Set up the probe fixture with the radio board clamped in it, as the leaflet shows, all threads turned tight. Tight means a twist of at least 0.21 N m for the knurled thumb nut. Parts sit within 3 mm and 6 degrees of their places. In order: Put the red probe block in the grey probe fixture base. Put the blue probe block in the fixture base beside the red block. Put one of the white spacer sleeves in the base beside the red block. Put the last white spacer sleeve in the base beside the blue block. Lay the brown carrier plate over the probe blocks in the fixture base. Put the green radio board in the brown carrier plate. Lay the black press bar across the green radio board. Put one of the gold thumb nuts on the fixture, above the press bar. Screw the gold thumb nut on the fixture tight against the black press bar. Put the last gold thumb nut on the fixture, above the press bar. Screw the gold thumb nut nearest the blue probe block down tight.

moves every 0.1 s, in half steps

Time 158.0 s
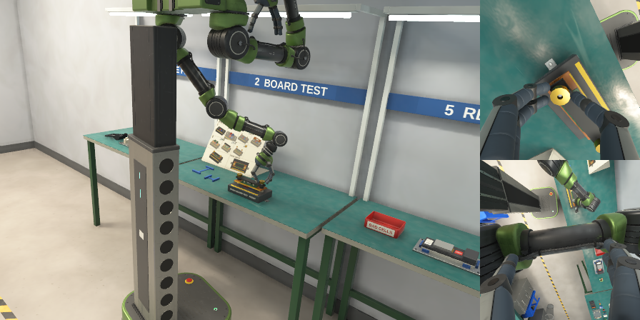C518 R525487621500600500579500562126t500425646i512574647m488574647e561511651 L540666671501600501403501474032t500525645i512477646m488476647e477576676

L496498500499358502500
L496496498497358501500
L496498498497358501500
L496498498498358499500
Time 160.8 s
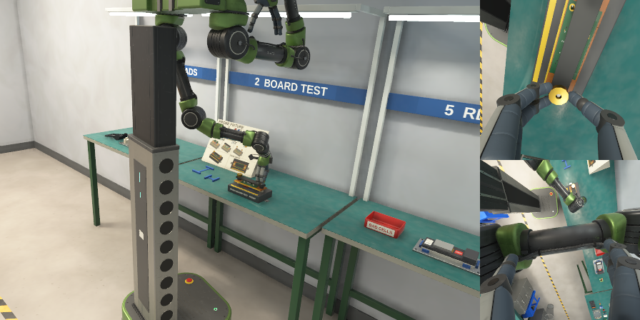C518 R525487621500600500579500562126t500425646i512574647m488574647e561511651 L540666671499600499555501583022t500520645i512480647m488480646e450590672

L498498499501636498500i500503500
L497498501501628498500m500504500
L498498499499616497500t500495499
L497498501499582497500i500503499
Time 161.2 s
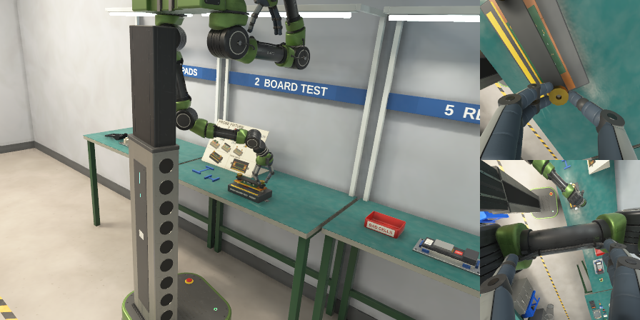C518 R525487621500600500579500562126t500425646i512574647m488574647e561511651 L540666671499600500595501532022t500520646i512481647m488481647e440593676

L498498499499544497500m500504499
hold
Lt500495498
Lm500505498
hold
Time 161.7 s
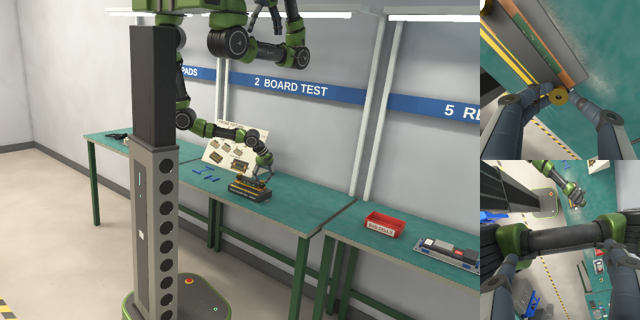C518 R525487621500600500579500562126t500425646i512574647m488574647e561511651 L540666671500600500599500513022t500520646i512481647m488481647e438593676

L497498501500484500500t500501499i500497499m500499499
L497498501500448500500t500502499i500495499m500498499
L497498501500414500500t500503499i500495499m500497499
L497498501500388500500i500496500
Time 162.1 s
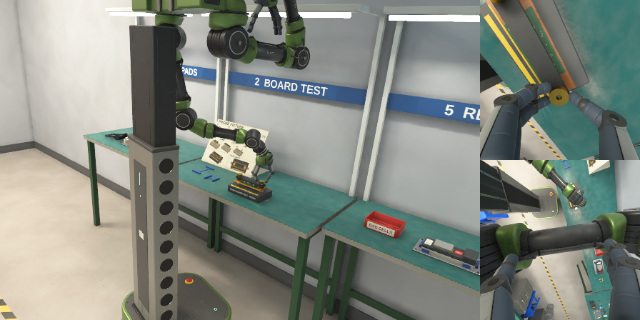C518 R524487621500600500579500562126t500425646i512574647m488574647e561511651 L540666672499600500593501536027t500522645i512478646m488479646e440593676

L497498501501372498500t500503501i500498501m500498500
L500498500501362498500
L500498500503358499500
L500498500502358501500m500499501
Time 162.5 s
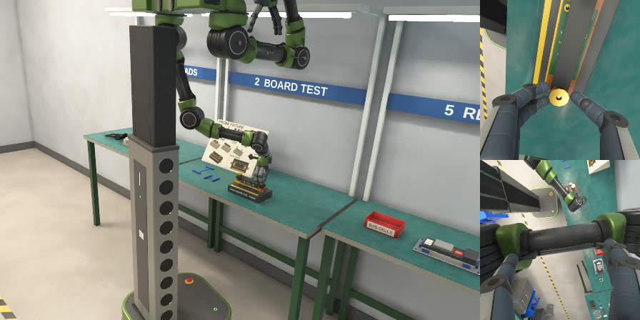C518 R525487621500600500579500562126t500425646i512574647m488574647e561511651 L540666672500600499542501591031t500525646i512475647m488477646e450590672

L497496501502358501500
L496496500502358501500
L496498500500358500500
L496498500500358500500
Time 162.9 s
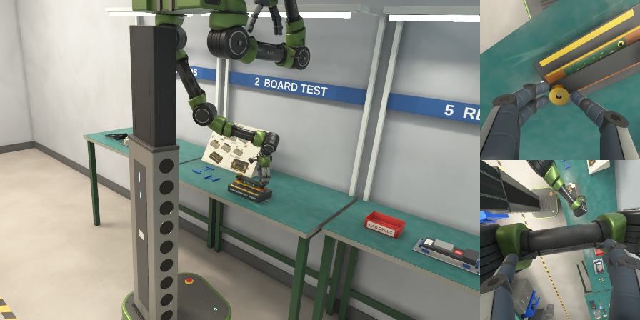C518 R525487621500600500579500562126t500425646i512574647m488574647e561511651 L540666672501600500462501592032t500525646i512475647m488476647e465583670

L496498500499360502500
L496496500499360502500
L496496500499360502500
L496496500499358502500
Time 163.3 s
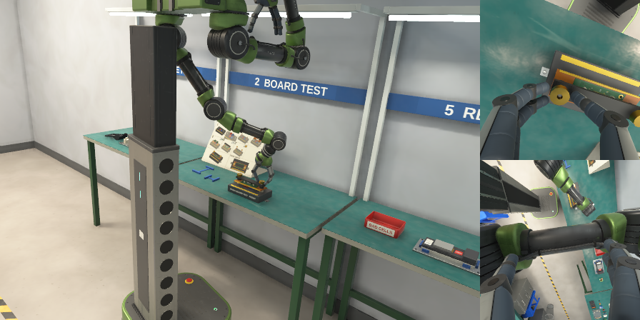C518 R525487621500600500579500562126t500425646i512574647m488574647e561511651 L540666671501600500406501535032t500525646i512475647m488476647e476577672

L496498500499358502500
L496498500499358502500
L496498500500358500500
L497498501498358499500
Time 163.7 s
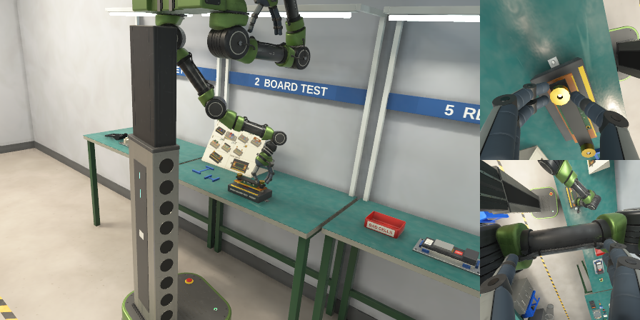C518 R525487621500600500579500562126t500425646i512574647m488574647e561511651 L540666671500600501411501454032t500525646i512475647m488476647e475578678

L498498499498358499500
L496498498498358499500
L496498498498360499500t500496500i500504500m500504500
L496498498498360499500t500495500i500505500m500505500
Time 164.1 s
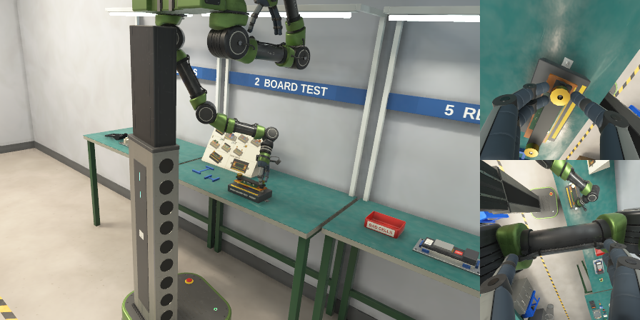C518 R525487621500600500579500562126t500425646i512574647m488574647e561511651 L540666671500600501474501404031t500524646i512476647m488477647e462585681

L498498499498370499500t500498500i500502500m500502500
L496498498498442499500t500495498i500504499m500504499
L496498500498530499500t500489496i500507497m500507497
L497498501498600499500t500487495i500509497m500509497
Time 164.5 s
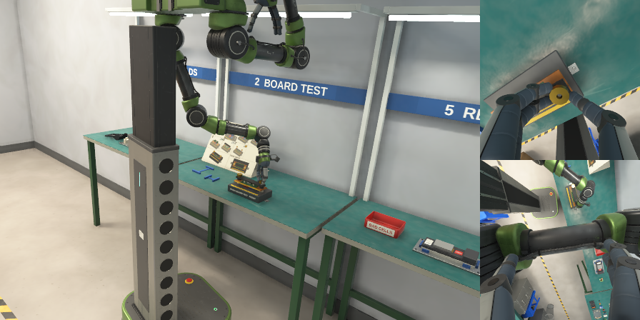C518 R524487621500600500579500562126t500425646i512574647m488574647e561511651 L540666671500600500521500402024t500521645i512480646m488480647e454589681

L497498501500630500500t500489496i500506498m500507497
L497498501500640500500t500488496i500507499m500508498
L497498501500644500500t500487496
L496496503499644502500m500508498
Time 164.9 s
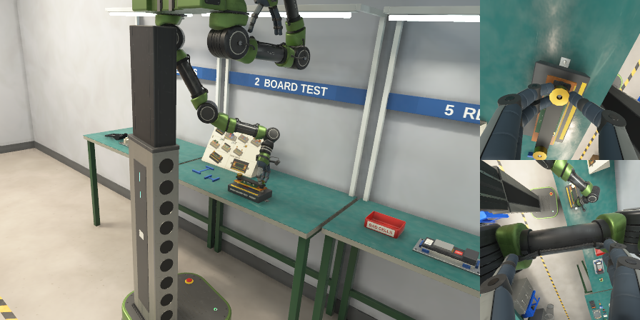C518 R525487621500600500579500562126t500425646i512574647m488574647e561511651 L540667671501600501443501418020t500520645i512483646m488482646e467582680

L496496503501644503500t500488496
L496496503501644503500t500489496i500504498m500507498
L496498503501644503500t500490497m500506498
L496498503501644503500t500491497i500503498
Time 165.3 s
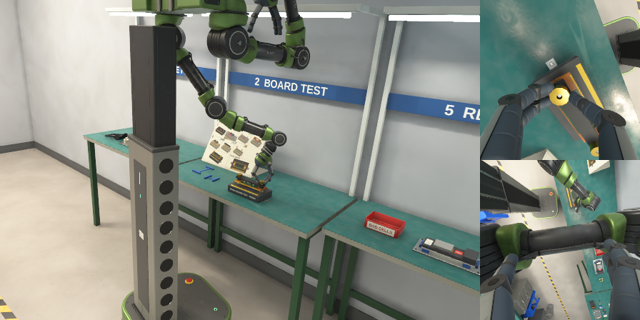C518 R525487621500600500579500562126t500425646i512574647m488574647e561511651 L540667671501600499401501487021t500520645i512483646m488482646e477576676

L496498503502644501500
L496496503502644501500t500490497i500504499
L499496502504644500500t500489497i500505499m500507498
L499496502504642500500i500506499
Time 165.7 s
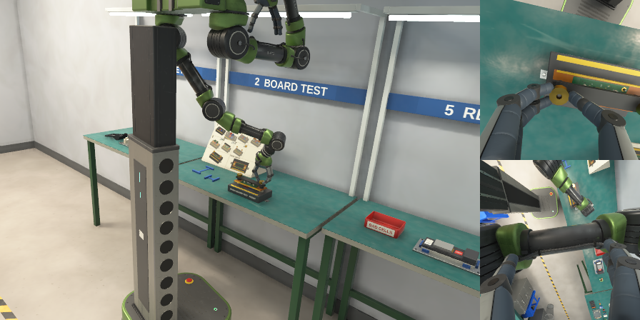C518 R525487621500600500579500562126t500425646i512574647m488574647e561511651 L540667671501600499424501565021t500520645i512482646m488482646e473579671

L499498502503642499500i500506498
L499498502503642499500
L499498502503642499500t500491497i500505498m500506498
L499498502503642499500t500492497
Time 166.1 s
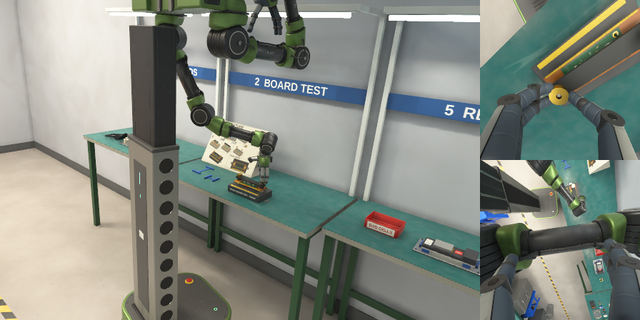C518 R524487621500600500579500562126t500425646i512574647m488574647e561511651 L540667672500600499486501599021t500520645i512482646m488481646e459586670

L498498499503642499500t500493498i500504499
L498498499501642498500
L498498499501640498500
L498498499501632498500
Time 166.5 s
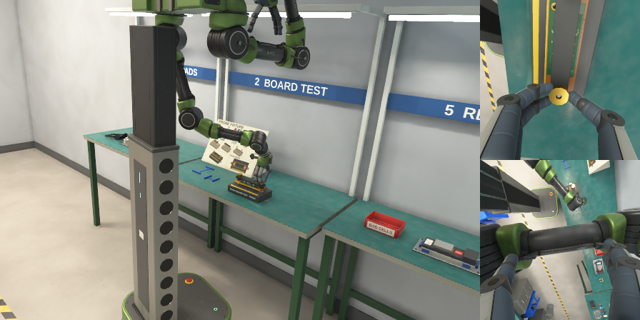C518 R525487621500600500579500562126t500425646i512574647m488574647e561511651 L540667671499600499564501577021t500520645i512481646m488481646e445591674

L498498499501624498500
L497498501499600497500
L497498501499562497500
L497498501499528497500m500506499
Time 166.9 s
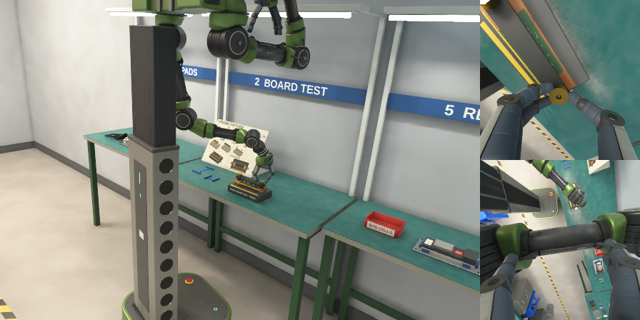C518 R525487621500600500579500562126t500425646i512574647m488574647e561511651 L540667671500600500599500517021t500520645i512482646m488481646e439593676

hold
Lt500494498i500503499m500506498
hold
L497498501500496500500t500496498i500502499m500504498
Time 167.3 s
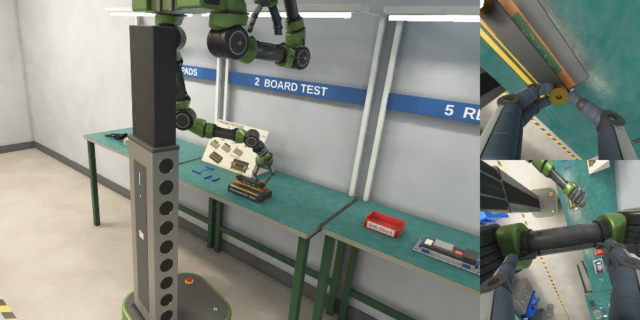C518 R525487621500600500579500562126t500425646i512574647m488574647e561511651 L540667671500600500599500513021t500520645i512482646m488481646e438593676

L497498501500468500500t500498500i500501500m500502500
L497498501500432500500t500501500i500499500m500499500
L497498501500398500500t500502500i500498500m500498500
L497500501500378500500t500503500i500496500m500497500
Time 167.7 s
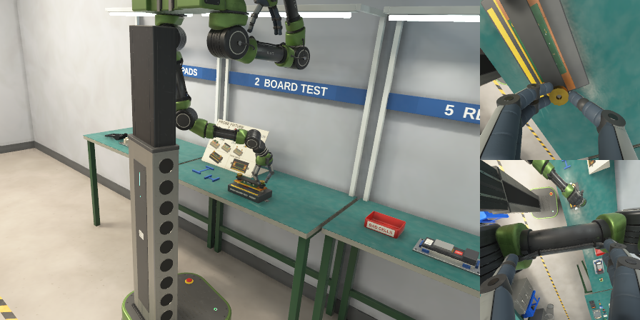C518 R524487621500600500579500562126t500425646i512574647m488574647e561511651 L540666671500600500594500535023t500521645i512481646m488479647e440592675

L497498501500366500500t500503500m500497500
L499498502501360498500
L500496500503358499500
L498498499503358499500t500501500i500499500
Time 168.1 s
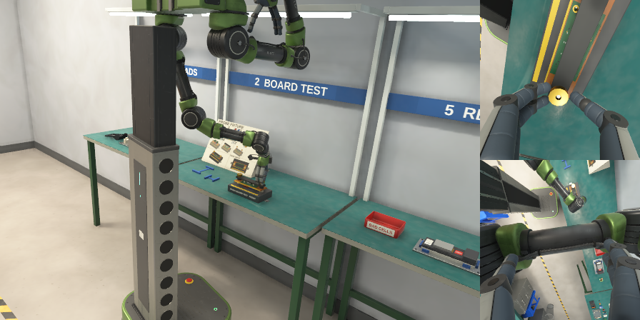C518 R525487621500600500579500562126t500425646i512574647m488574647e561511651 L540667672500600499533501594030t500524645i512478646m488476647e452589672

L498498499502358501500
L496498500500358500500i500499500
L496496500499358502500
L496496500499358502500
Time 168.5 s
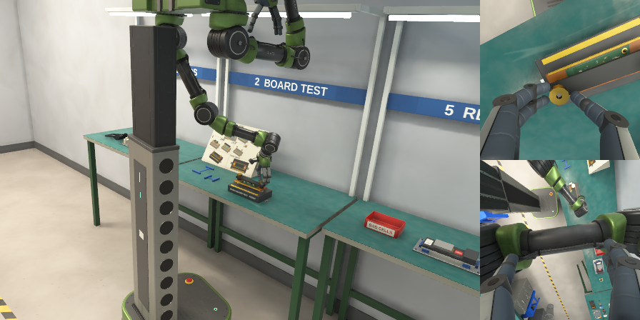C518 R525487621500600500579500562126t500425646i512574647m488574647e561511651 L540667672501600500452501588031t500525645i512477646m488476647e467582670

L496496500499360502500
L496498500499360502500
L496498500499358502500
L496498500499358502500
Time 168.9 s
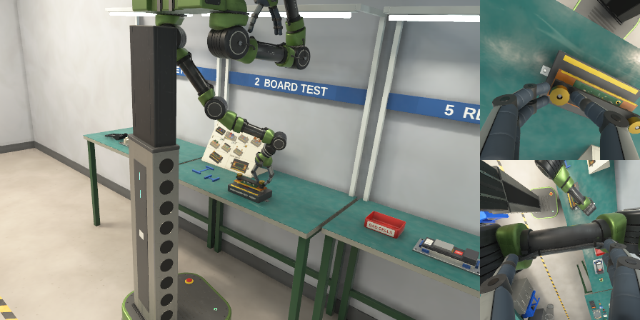C518 R525487621500600500579500562126t500425646i512574647m488574647e561511651 L540667671501600500403501525031t500525645i512477646m488476647e477576673

L496498500499358502500
L496498500499358502500
L497498501498358499500
L496498500498358499500
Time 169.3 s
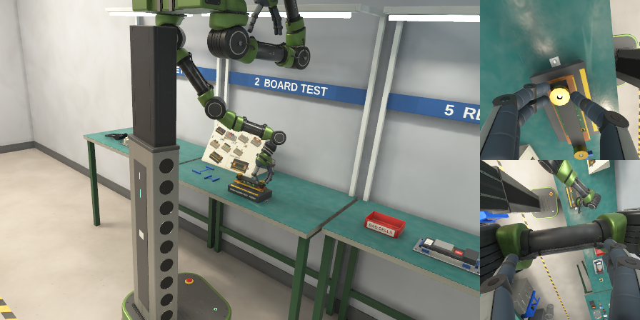C518 R525487621500600500579500562126t500425646i512574647m488574647e561511651 L540667671500600501416501445031t500525645i512477646m488476647e474578679

L496498498498360499500
L496498498497360501500
L498498499498360499500t500495500i500504500m500505500
L498498499498358499500
